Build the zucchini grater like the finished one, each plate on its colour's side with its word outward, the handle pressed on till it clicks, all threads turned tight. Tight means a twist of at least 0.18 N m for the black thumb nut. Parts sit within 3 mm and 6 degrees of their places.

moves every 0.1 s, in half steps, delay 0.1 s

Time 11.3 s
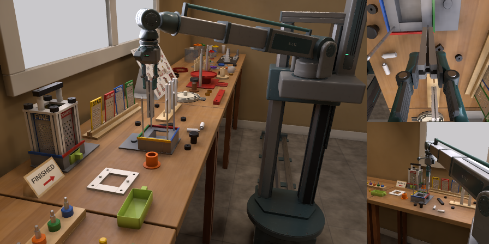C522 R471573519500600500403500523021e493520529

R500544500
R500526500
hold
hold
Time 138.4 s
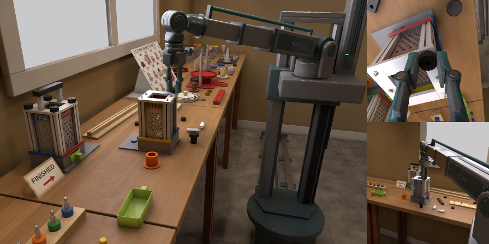C522 R493572514500600500580500440025e515519526

R500500500500462500500
R500500500500402500500
R500500500500364500500
R500500500500350500500
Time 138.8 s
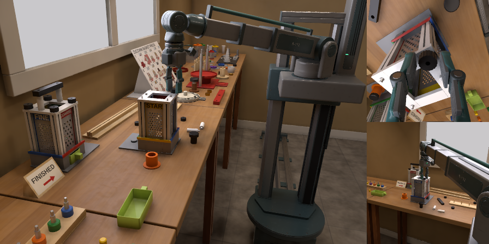C522 R493572514500600500581500442033e515519526

R500500500500348500500
R500500500500346500500
R500500500500346500500
R500500500500346500500
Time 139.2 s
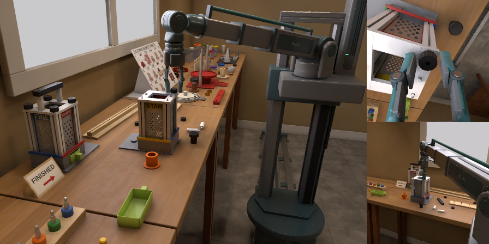C522 R493572514500600500597500525033e515519526

R500500500500346500500
R500500500501346501500
R500500500501346501500
R500500500500346500500
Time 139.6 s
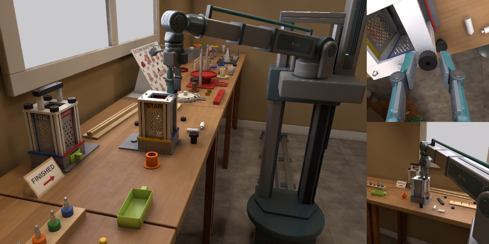C522 R493572514500600500541500591033e515519526

R500500500500346500500
R500500500500346500500
R500500500500346500500
R500500500501346501500
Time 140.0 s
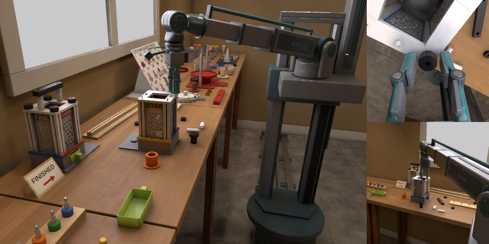C522 R493572514500600500454500589033e515519526

R500500500501346501500
R500500500501346501500
R500500500501346499500
R500500500501346499500
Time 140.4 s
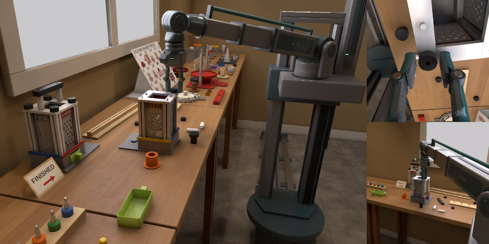C522 R493572514499600500402499520033e515519526

R500500500500346500500
R500500500500354500489
R500500500500398500500
R500500500500458500500
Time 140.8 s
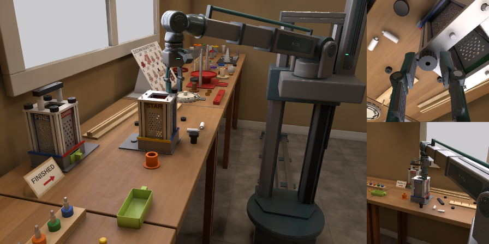C522 R493572514500600500423500437032e515519526

R500500500500536500500
R500500500500598500500
R500500500500636500496
R500500500500650500500
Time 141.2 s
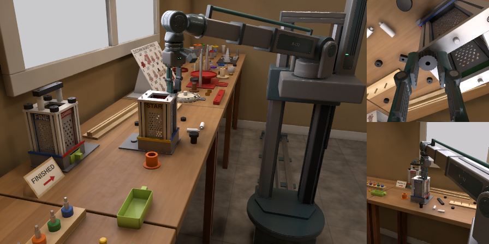C522 R493572514500600500422500437025e515519526

R500500500500654500500
R500500500500654500500
R500500500500654500500
R500500500500654500500
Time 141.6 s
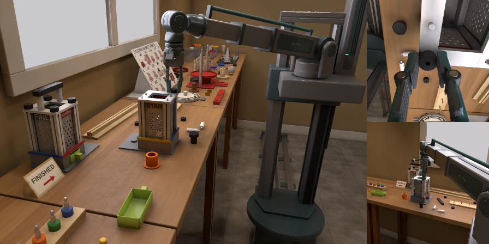C522 R493572514500600500402500520025e515519526

R500500500500654500500
R500500500500654500500
R500500500499654501500
R500500500499654501500
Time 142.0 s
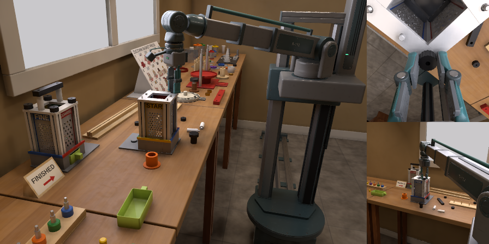C522 R493572514500600500454500589025e515519526

R500500500500654500500
R500500500500654500500
R500500500500656500500
R500500500499656501500
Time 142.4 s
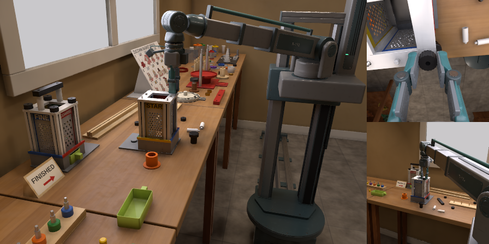C522 R493572514500600500541500591025e515519526

R500500500499654501500
R500500500499654501500
R500500500500654500500
R500500500500654500500
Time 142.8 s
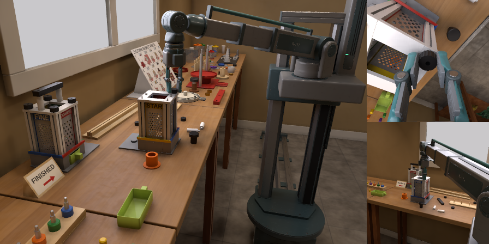C522 R493572514500600500597500525025e515519526

R500500500499654501500
R500500500499646501500
R500500500499606501500
hold
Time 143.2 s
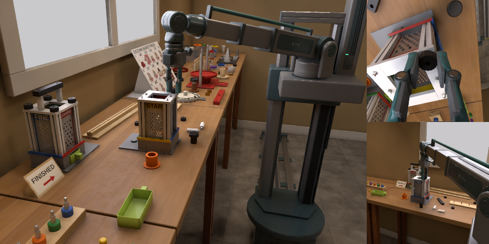C522 R493572514500600500580500440025e515519526

R500500500500520500500
hold
hold
hold
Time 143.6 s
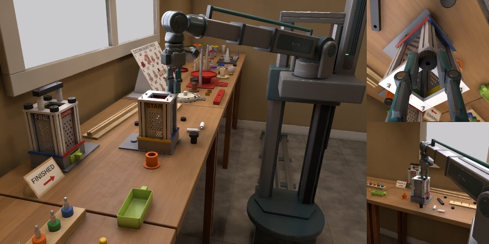C522 R493572514499600500563500422025e515519526

R500500500500496500510
R500500500500484500508
R500500500500442500500
R500500500500398500500
R500500500500364500500
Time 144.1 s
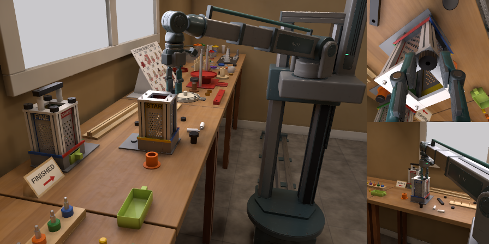C522 R493572514499600500576500435033e515519526

R500500500500352500500
R500500500500346500500
R500500500501346501500
R500500500501346501500
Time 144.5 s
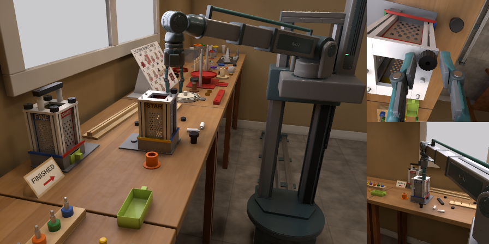C522 R493572514500600500599500514033e515519526

R500500500501346501500
R500500500501346499500
R500500500501346499500
R500500500501346499500
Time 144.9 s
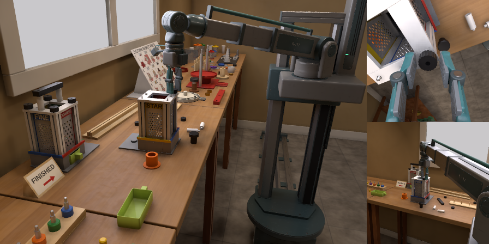C522 R493572514500600500551500586033e515519526

R500500500500346500500
R500500500500346500500
R500500500500346500500
R500500500500346500500
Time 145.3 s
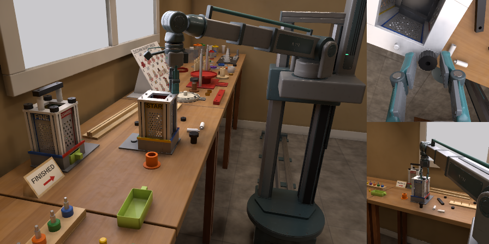C522 R493572514500600500465500594033e515519526

R500500500500346500500
R500500500500346500500
R500500500501346501500
R500500500501346501500
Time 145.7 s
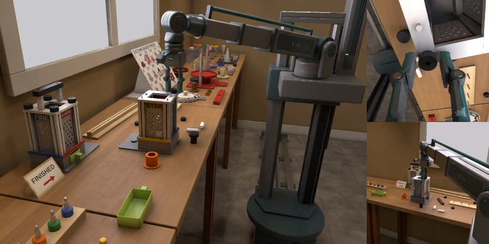C522 R493572514500600500405500531033e515519526

R500500500501346501500
R500500500500346500500
R500500500500354500489
R500500500500398500500
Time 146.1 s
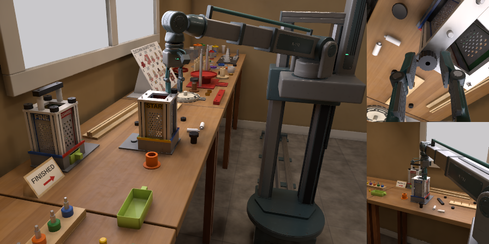C522 R493572514499600500417499445033e515519526

R500500500500458500500
R500500500500536500500
R500500500500598500500
R500500500500636500500
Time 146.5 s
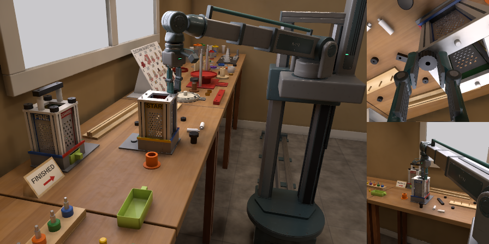C522 R493572514499600500428499431025e515519526

R500500500500650500496
R500500500500654500500
R500500500500654500500
R500500500500654500500
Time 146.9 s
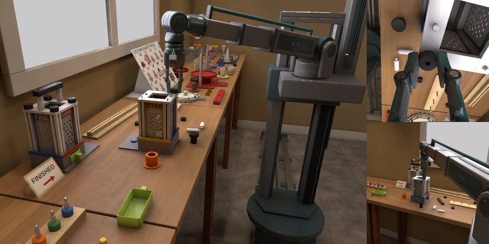C522 R493572514499600500400499509025e515519526

R500500500500654500500
R500500500499654501500
R500500500499654501500
R500500500499654501500
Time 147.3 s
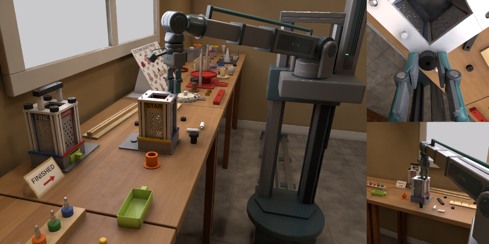C522 R493572514499600500445499583025e515520526

R500500500499654499500
R500500500499654499500
R500500500497656500500
R500500500499656501500
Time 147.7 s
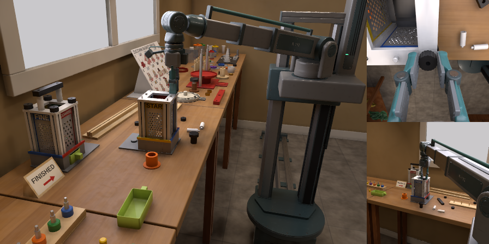C522 R493572514500600500530500595025e515520526

R500500500499654501500
R500500500500654500500
R500500500500654500500
R500500500500654500500
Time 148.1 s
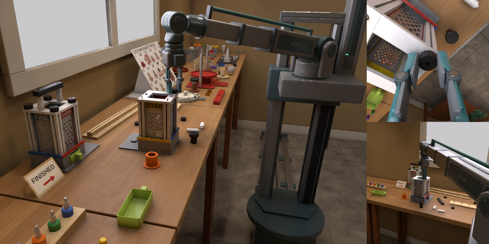C522 R493572514500600500594500535025e515520526

R500500500500654500500
R500500500499654501500
R500500500499646501510
R500500500500602500508
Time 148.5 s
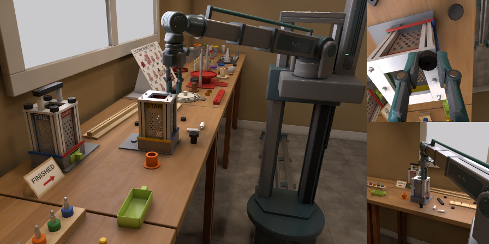C522 R493572514500600500586500449025e515520526

R500500500500542500500
R500500500500464500500
R500500500500402500500
R500500500500364500500
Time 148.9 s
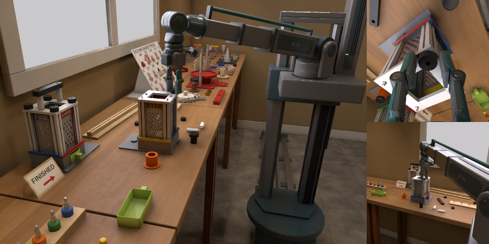C522 R493572514500600500575500434033e515520526

R500500500500350500500
R500500500500346500500
R500500500500346500500
R500500500500346500500
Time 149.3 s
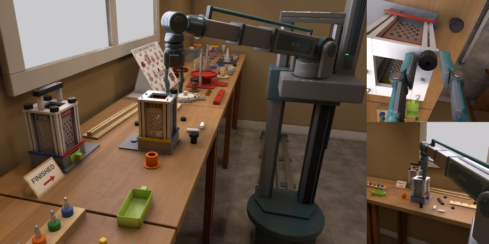C522 R493572514500600500599500514033e515520526

R500500500501346501500
R500500500501346501500
R500500500500346500500
R500500500500346500500
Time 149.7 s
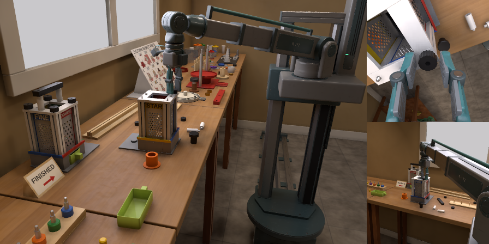C522 R493572514499600500551500586033e515520526

R500500500501346499500
R500500500501346501500
R500500500501346501500
R500500500500346500500
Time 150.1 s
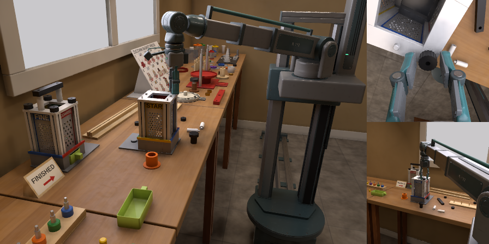C522 R493572514499600500465500594033e515520526

R500500500501346499500
R500500500501346499500
R500500500500346500500
R500500500500346500500
